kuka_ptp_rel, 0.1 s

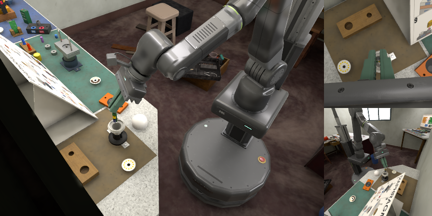R joints 17 31 83 -14 34 23, 620 -273 165, 48 -29 -83, -52 -86 0, 6. Torso joints 352. Camera 936 111 705, -56 -37 -74, -61 79 7

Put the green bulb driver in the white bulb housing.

PTP_REL {A1 0.04, A2 0.13, A3 0.37, A4 -0.15, A5 -0.49, A6 0.16}
GRIP(6.0)
